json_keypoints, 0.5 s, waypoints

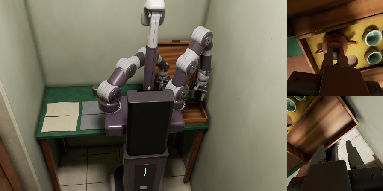R 181 -382 211, -1 1 -100, -50 -87 -1, 51. L 423 -200 90, 12 -6 -99, -42 -91 0, 14. Base. Camera -1055 196 1350, 74 -13 -66, -13 -99 6
{"right": {"points": [181.5, -383.6, 330.5, 198.6, -351.2, 210.9, 163.0, -412.8, 210.2]}, "left": {"points": [408.2, -192.7, 208.7, 415.9, -215.3, 89.9, 430.1, -184.7, 89.8]}, "base": [0.0, 0.0, 0.000]}

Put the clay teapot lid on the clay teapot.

{"right": {"points": [181.5, -383.3, 330.5, 198.7, -351.1, 210.8, 163.0, -412.7, 210.3]}, "left": {"points": [407.9, -192.5, 205.0, 416.3, -214.0, 86.2, 429.3, -185.8, 86.1]}, "base": [-0.1, 0.0, 0.000]}
